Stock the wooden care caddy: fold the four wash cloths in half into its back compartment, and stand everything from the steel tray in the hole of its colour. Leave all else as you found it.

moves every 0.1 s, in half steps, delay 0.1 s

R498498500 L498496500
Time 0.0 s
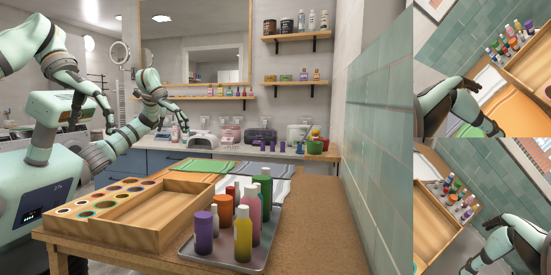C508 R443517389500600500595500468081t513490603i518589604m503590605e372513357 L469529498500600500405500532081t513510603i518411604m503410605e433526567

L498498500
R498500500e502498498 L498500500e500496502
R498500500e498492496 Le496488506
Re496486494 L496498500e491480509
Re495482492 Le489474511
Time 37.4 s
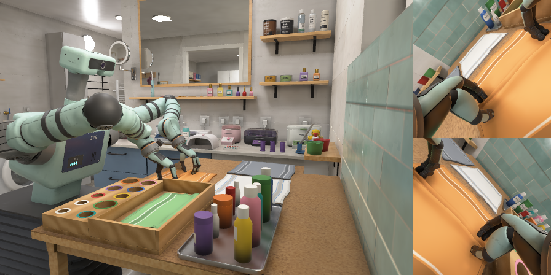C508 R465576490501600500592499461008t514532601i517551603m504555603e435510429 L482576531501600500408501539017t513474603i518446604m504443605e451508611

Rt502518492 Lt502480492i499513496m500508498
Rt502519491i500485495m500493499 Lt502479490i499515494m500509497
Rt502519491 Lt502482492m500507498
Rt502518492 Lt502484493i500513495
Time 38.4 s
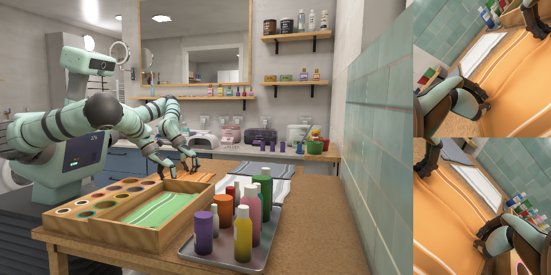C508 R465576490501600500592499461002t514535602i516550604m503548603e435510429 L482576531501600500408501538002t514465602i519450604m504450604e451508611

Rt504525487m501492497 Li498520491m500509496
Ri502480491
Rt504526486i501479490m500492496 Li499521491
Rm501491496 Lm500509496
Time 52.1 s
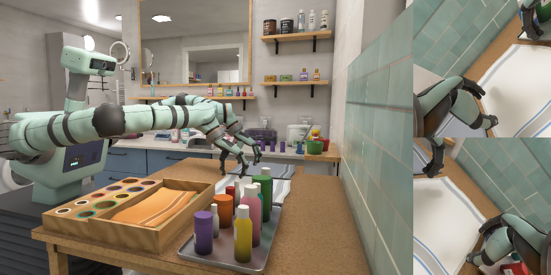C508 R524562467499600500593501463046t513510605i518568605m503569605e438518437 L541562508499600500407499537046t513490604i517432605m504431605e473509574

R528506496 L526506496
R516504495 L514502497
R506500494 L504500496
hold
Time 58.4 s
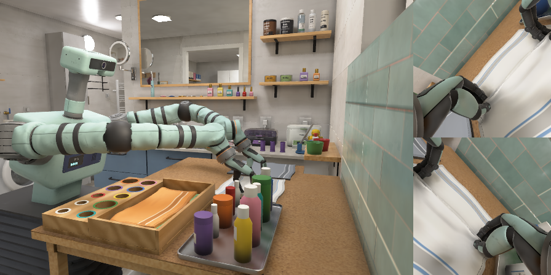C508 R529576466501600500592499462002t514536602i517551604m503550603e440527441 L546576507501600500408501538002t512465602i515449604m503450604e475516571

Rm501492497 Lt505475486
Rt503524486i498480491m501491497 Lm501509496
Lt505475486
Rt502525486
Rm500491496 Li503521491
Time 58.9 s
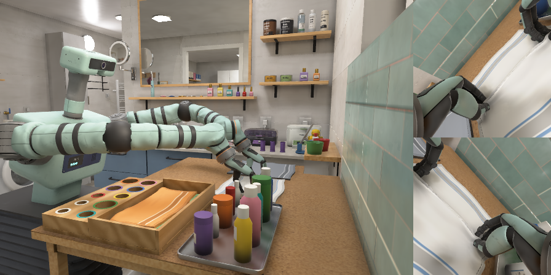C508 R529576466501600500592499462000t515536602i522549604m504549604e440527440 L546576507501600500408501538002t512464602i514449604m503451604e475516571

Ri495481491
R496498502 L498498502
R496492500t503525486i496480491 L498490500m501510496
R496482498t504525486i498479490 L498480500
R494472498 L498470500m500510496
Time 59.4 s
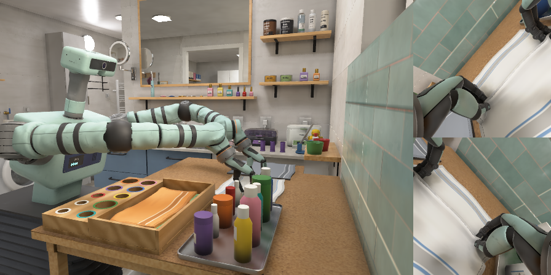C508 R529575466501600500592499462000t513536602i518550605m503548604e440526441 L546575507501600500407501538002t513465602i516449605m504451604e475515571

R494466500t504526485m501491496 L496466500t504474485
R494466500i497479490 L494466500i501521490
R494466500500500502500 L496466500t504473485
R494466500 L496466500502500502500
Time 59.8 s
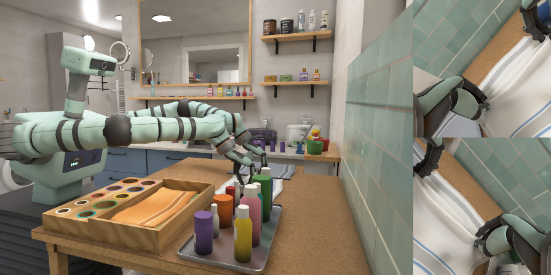C508 R529568466500600500592500462000t514536602i519549605m503548604e440523441 L546568507501600500407501538002t513465602i516449605m503452604e474512571

R494466500 L496466500
R494466498e499498508 L496466500i500522490m501510495e499486490
R492462499 L494460500
R492458499 L494454500
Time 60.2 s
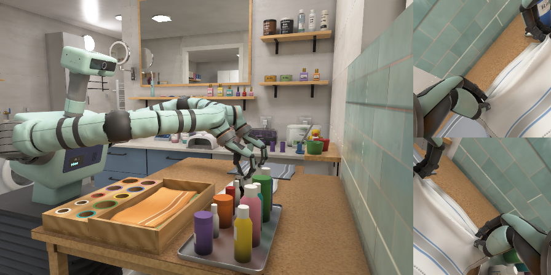C508 R529561467500600500592500462000t513536602i519549605m503548604e439520442 L546561508500600501407500538001t514465603i518450605m504452604e473508571

R492452499 L494452502
R490450499 L492452501m500510495
R488450501 L490450501
R486452501 L486450501
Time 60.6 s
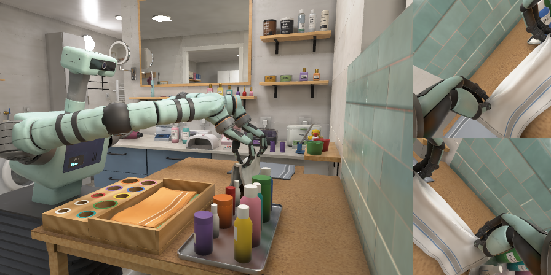C508 R528550467500600500592500462000t513536602i519549605m503548604e438514443 L545550508500600501407500538001t515465603i519450605m503452604e472505571

R480454503 L480452501
R470458504 L472458504t503472484
R460462505 L461464507
R449470508 L449470508
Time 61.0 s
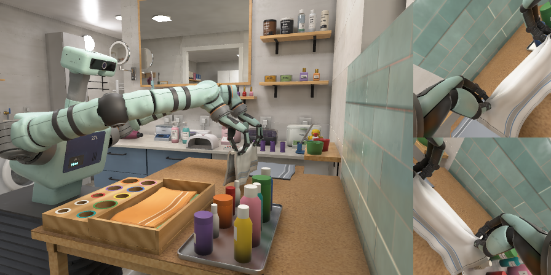C508 R522542468500600500592500462000t513536602i519549605m503548604e436507438 L539542509500600501407500538001t515465603i519450605m503452604e469500575

R439474510 L439472512
R431478511 L433476513e478476532
R427478513502498502500 L429478513500498502500
R427478513e482482467 L427478513
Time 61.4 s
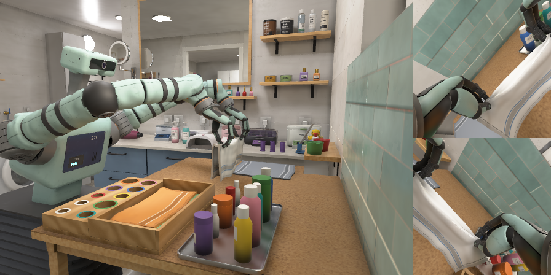C508 R508537471501600500593499462000t513536602i519549605m503548604e431500428 L525537512501600500407501537001t515465603i519450605m503452604e463494584

R427480513e484484473 L427478513
R429480513 L427480513
R427478509 L427480507
R426480497 L426480497
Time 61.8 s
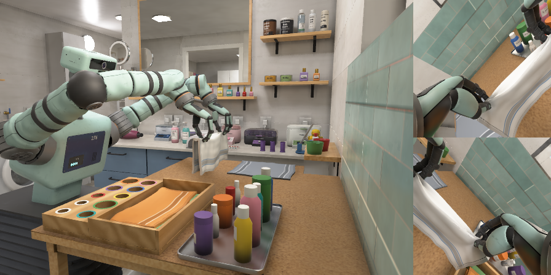C508 R493533474501600500593499463000t513536602i519549605m503548604e426495422 L510533515501600500407501537001t515465603i519450605m503452604e457491592

R431484479 L429484479
R439490457 L437490457
R446496442500498502500 L444494442
R450498436 L448496436e504470448
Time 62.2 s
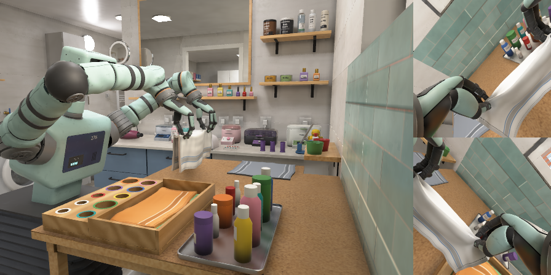C508 R479531466501600500593499463000t513536602i519549605m503548604e417492410 L496531507500600500407500537001t515465603i519450605m503452604e456487588

R451496434 L451496434500498500500
R452496436 L450496436
R452498436 L450496438
R452498436e448518444 L452498438
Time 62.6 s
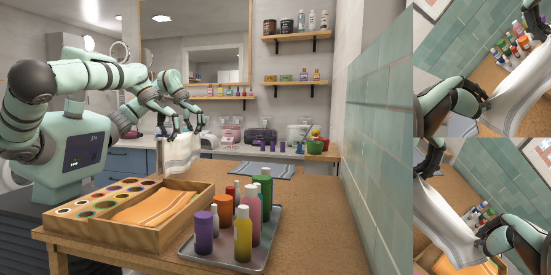C508 R469531452501600500593500464000t513536602i519549605m503548604e406493397 L486531493500600501407500536001t515465603i519450605m503452604e456480576

R454496437500498502500 L452498436
R455498435 L452496436
R454498439 L454498441
R458498443 L456498445498498500500
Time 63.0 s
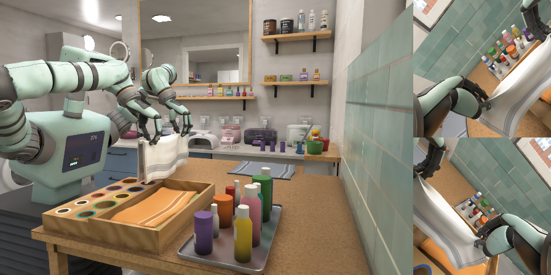C508 R459531437500600500593500464000t514536602i519549605m503548604e392497387 L476531478500600501407500536001t515465603i519450605m503452604e454475561

R464498449 L462498449
R467500454 L467500454
R471502456 L469504456
R473504456 L471504458
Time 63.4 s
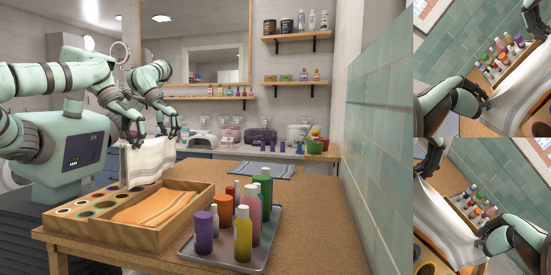C508 R452532426500600500593500464000t514536602i519549605m503548604e379500381 L468532467500600501406500535001t515465603i519450605m503452604e451473549

R473506458 L473504458
R475506460 L475506460
R479504464 L478506466500500500500
R482502471500498500500 L482504473
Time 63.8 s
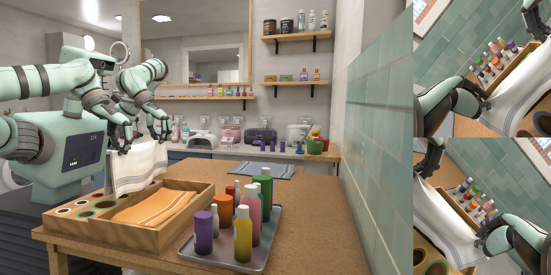C508 R447534416500600500593500464000t514536602i519549605m503548604e368503378 L463533458500600501406500535001t515465603i519450605m503452604e448473539

R487502479 L485502479
R491500487 L489500485
R494498494 L494498494
R496496500498500500500 L498498500498500500500
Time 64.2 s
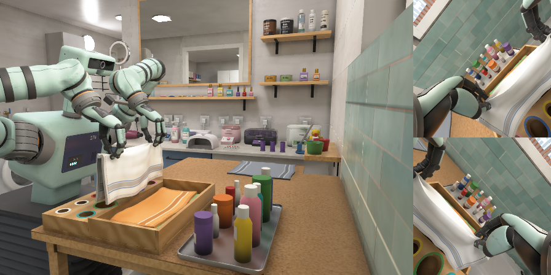C508 R445534412500600501594500465000t514536602i519549605m503548604e363504378 L461534454500600501406500535001t515465603i519450605m503452604e447473535

hold
hold
hold
hold
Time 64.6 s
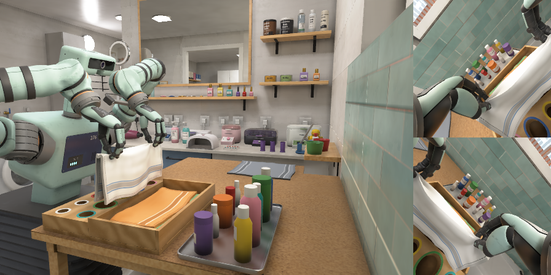C508 R445534412500600500594500465000t514536602i519549605m503548604e363504378 L461534454500600500406500535001t515465603i519450605m503452604e447473535

hold
R502496506 L500498506
hold
R502496506
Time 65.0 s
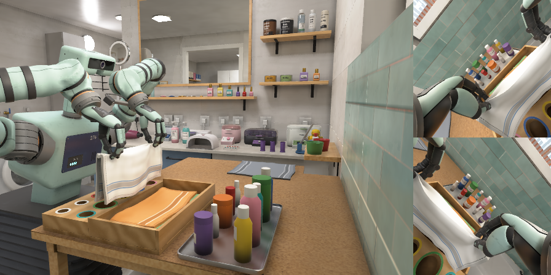C508 R445534413500600500594500465000t514536602i519549605m503548604e363504378 L461534454500600500406500535001t515465603i519450605m503452604e447473535

hold
hold
hold
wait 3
R496502502 L498502504
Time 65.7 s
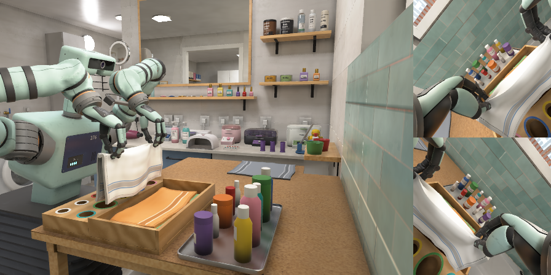C508 R445534413500600500594500465000t514536602i519549605m503548604e364504378 L461534454500600500406500535001t515465603i519450605m503452604e447473535

R496510502 L496508504
R498516502 L496516502
R500520500 L500520500
R506522496 L506524498
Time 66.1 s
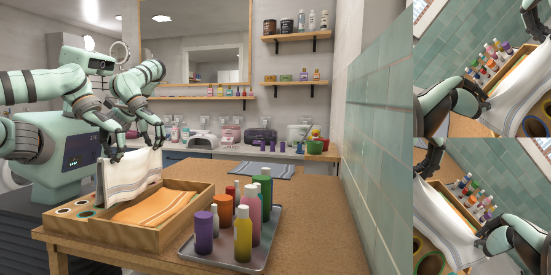C508 R445538413500600500594500465000t514536602i519549605m503548604e363505377 L461538454500600500406500535001t515465603i519450605m503452604e448474534

R514524495 L514526497
R520524495 L520524497
R522522496 L522522496
R522522496 L523520494
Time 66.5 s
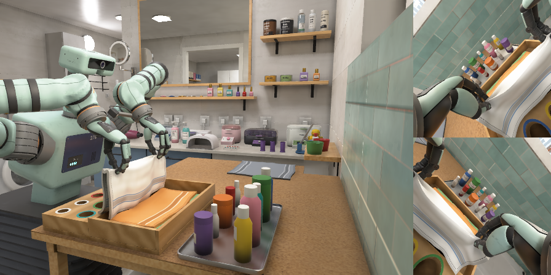C508 R449544411500600500594500465000t514536602i519549605m503548604e366507377 L465544452500600500406500535001t515465603i519450605m503452604e451478532

R521520493500500498500 L520520495498500498500
R521520493498500496500 L520520495498500496500
R522520496 L523522494498500496500
R522520496498500496500 L523522494
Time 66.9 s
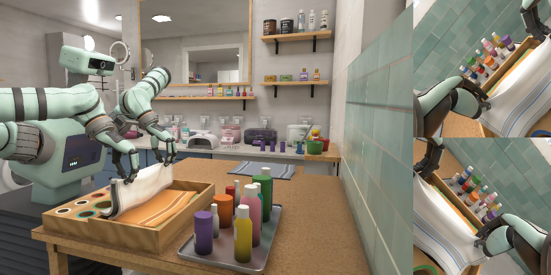C508 R455550409501600500594499465000t514536602i519549605m503548604e369508376 L470550450502600500406502535001t515465603i519450605m503452604e453482530

R522520496 L522520496498500498500m501510495
R523520494i497478490 L522520496498500496500
R523520494498500496500 L522520496498500496500
R522520496498500494500 L523520494498500496500
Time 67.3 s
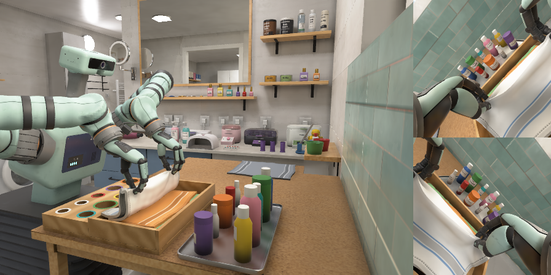C508 R460555407503600499594497465000t513536602i519549605m503548604e373510376 L476555449504600499406504535001t515464603i519450605m504452604e456486528

R523520494t504527484m501490495 L523520494496500496500
R523520494498500496500 L522520496496500496500
R523518494496500494500 L522520496496500494500
R523518494497500492500i497478489 L523520494496500494500
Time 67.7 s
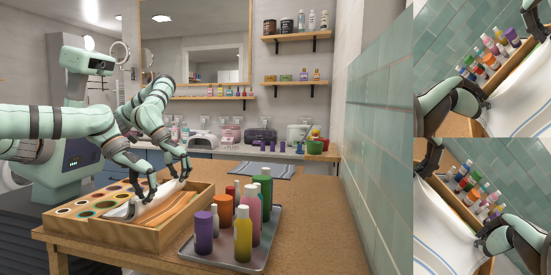C508 R466560405507600498593493465000t514536602i519549605m504547604e377513376 L481560447507600497407508535001t515464603i519450605m504452604e458491527

R522518496497500492500e518508501 L523518494496500494500
R520516495 L520516495498500494500
R516512497498500496500 L518512497498500494500
R512508499498500494500 L512508499498500494500
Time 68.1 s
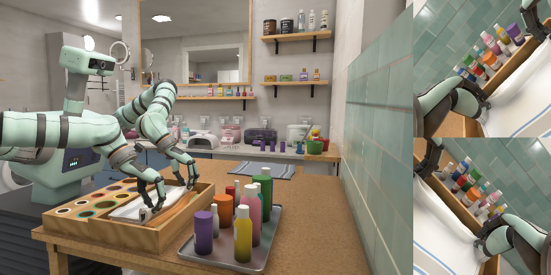C508 R471564404511599496593489465000t514536602i519549605m504547604e380514376 L486564445511599496407512535001t515464603i519450605m504452605e459494525

R508504499 L506506500498500496500
R502500500498500498500 L504500500
hold
hold
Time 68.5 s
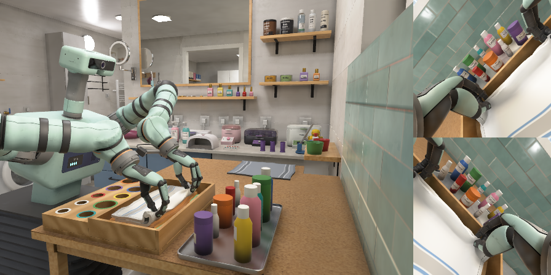C508 R472566403513599495593486465000t514536602i519549605m504547604e380515376 L488565444513599496407514534001t515464603i520450605m504452605e460495524

hold
Rt503524487i497481491m500492496 Lt502476487i497520491m500509496
Rt501510496i498491496m499499499 Lt500490495i498510496m500502498
Rt499493501i498503499m499506500 Lt498507501i498498499m500494500
Rt499487502i498508500m499509501 Lt498513502i498494500m500492500
Rt499485502i499507500m500508501 Lt498515502i499493500m500492501
Rt500488501 Lm500496500
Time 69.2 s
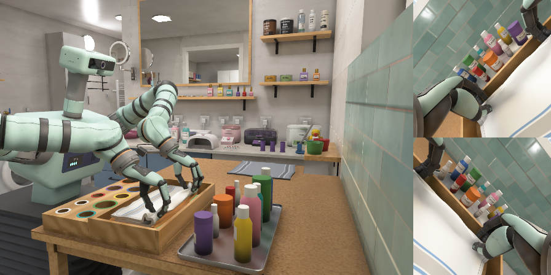C508 R472566403513599495593486465017t513526604i518555605m503555605e380515376 L488565444513599496407514534017t513475604i518445605m504444605e460495524

Rt500496500i500502500m500502500 Lt500504500i500498500m500499500
hold
Rm500499500 Lt500499500i500501500
hold
Ri500499500
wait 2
R500484504 L498486504
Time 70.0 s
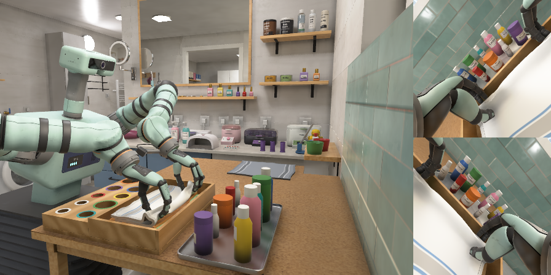C508 R472566403513599495593486465023t513521604i518556605m503556606e380515376 L488565444513599496407514534023t513478605i518443605m504443605e460495524

R498472504 L496472504
R498458504 L496458504500502502500
R499448508500500502500t500497500i500504500m500504499 L498450506t500503500i500497500m500497500
R507442521502500504500t500492500i500509500m500509499 L507444521500500502500t500508500i500491500m500491500
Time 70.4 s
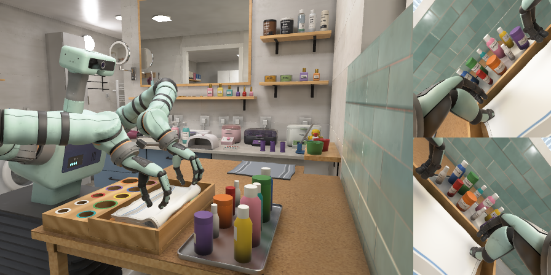C508 R472558404512599495593487465023t513521604i518557605m503557605e380512377 L487558445512599495407513535023t512479605i518443605m504443605e459492527

R513444539t500489500i500512500m500512500 L515444539500500504500t500511500i500488500m500489500
R526460562500500504500 L526462562502500504500i500491500m500491500
R535482577502500506500 L537482577502500504500e519492568
R538494583502500504500 L540494581502502506500e519496574
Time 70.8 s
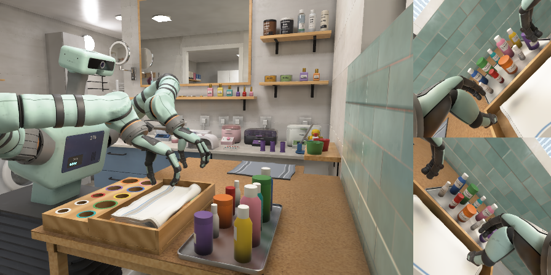C508 R477550415509600497593491465045t513511604i518568605m503568605e391509381 L493550457509599496407510535044t512489605i518432605m504432605e462488540

R536496583502502504500 L538496581504502506500e519504572
R534496581502502504500 L536496581504500504500
R534496581502500504500 L536496581502500504500
R536496581502500502500 L538496583502500504500
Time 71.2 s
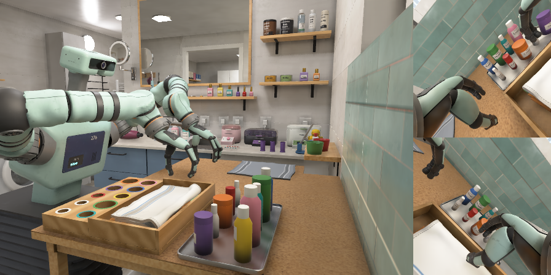C508 R486550433505600498593495464046t513510604i518569605m503569605e407507391 L502550474506600497407506537045t512490605i518432605m504431605e465489557

R536496581502500502500 L538498583504500504500
R536498581502500504500 L538498581504502506500
R536498581502502504500 L538498579
R543500575502502502500 L545500573502500504500
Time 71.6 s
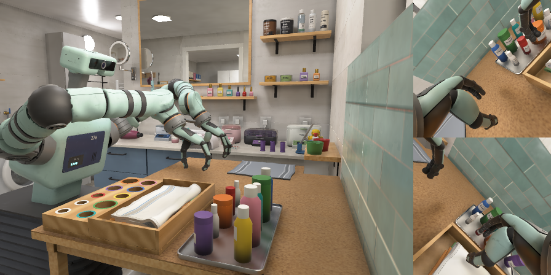C508 R494550451501600499593499463046t513510604i518569605m503569605e421506405 L510550492502600498407502538045t512490605i518432605m504431605e465492573

R549502566502500502500 L551502566504500504500
R560510551 L562510553
R570514535 L571514537e514526499
R570516525 L570516525
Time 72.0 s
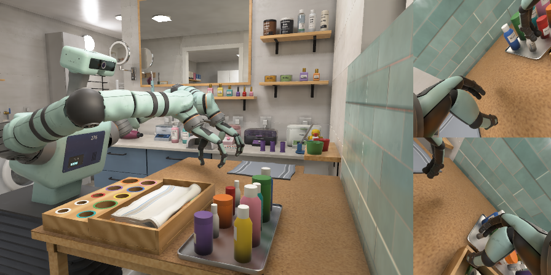C508 R508552463499600500593501463046t513510604i518569605m503569605e431508420 L525552505499600500407500538045t512490605i518432605m504431605e467498578

R565516517 L565514517
R551512512 L553510514
R539508509500502496500 L539508511
R528506504 L526504506
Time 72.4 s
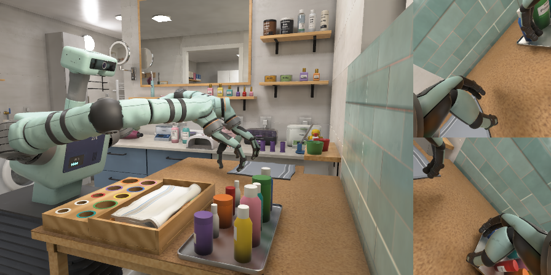C508 R521556467499600500592501462046t513510604i518569605m503569605e437513433 L537556508499600500407499538045t512490605i518432605m504431605e470503576

R516504501 L516502503
R506500498 L506498500
hold
hold
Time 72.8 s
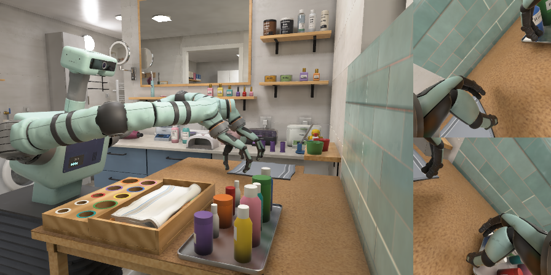C508 R523557468500600500592500462046t513510604i518569605m503569605e438515436 L540556509500600500407500538045t512490605i518432605m504431605e471504575

L496498498500502500500
hold
L498496500
hold
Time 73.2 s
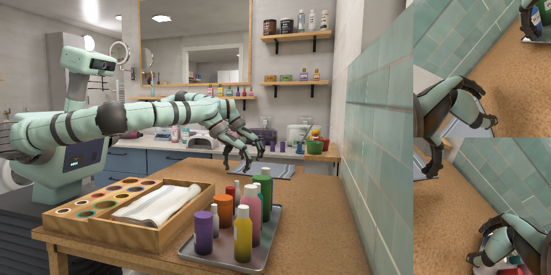C508 R523556468500600500592500462046t513510604i518569605m503569605e438515436 L540557509500600500408500539045t512490605i518432605m504431605e471504575

hold
R496496500
L494496496
hold
L496496496
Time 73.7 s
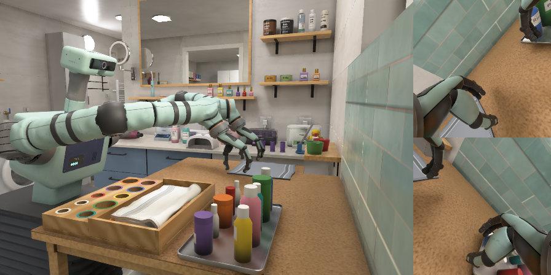C508 R523556468500600500592500462046t513510604i518569605m503569605e438515436 L540557509500600500408500539045t512490605i518432605m504431605e471504575

L496496498
hold
hold
B500502500
B500509500
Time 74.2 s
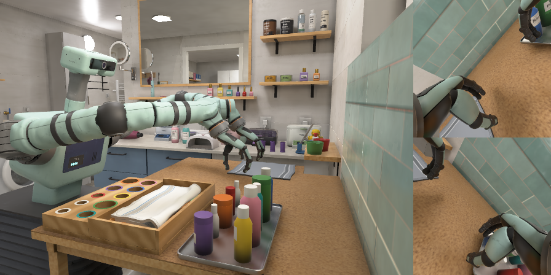C508 R523556468500600500592500462046t513510604i518569605m503569605e438515436 L540556508500600500408500539045t512490605i518432605m504431605e471504575

B500521500
B501533500
B501543500
B501551500
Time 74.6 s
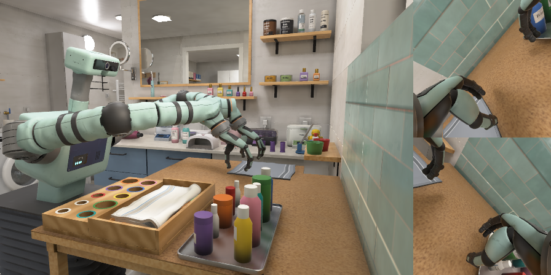C508 R527556477500600501592500462046t513510604i518569605m503569605e442515449 L543556518500600500408500539045t512490605i518432605m504431605e475504588

B501558500
B501562500
B500562501
B500561501
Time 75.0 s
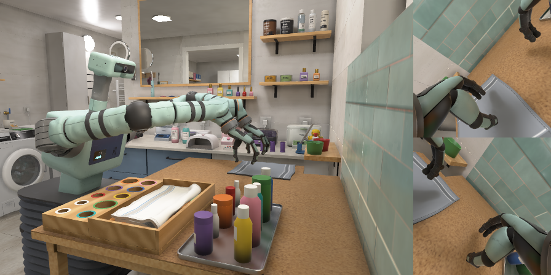C508 R536556502500600500592500462046t513510604i518569605m503569605e451515474 L552556543500600500408500539045t512490605i518432605m504431605e484504613

B501558500
B501551500
B501542500
B501532500
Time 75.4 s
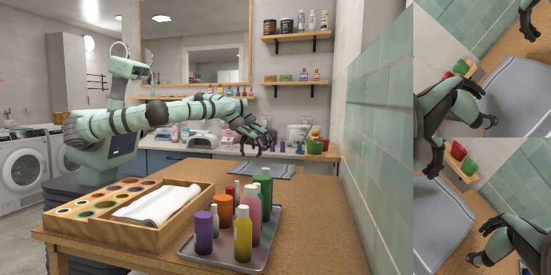C508 R544557526500600500592500462046t513510604i518569605m503569605e459515495 L561557567500600499408500539045t512490605i518432605m504431605e492504634

B500521500
hold
hold
hold
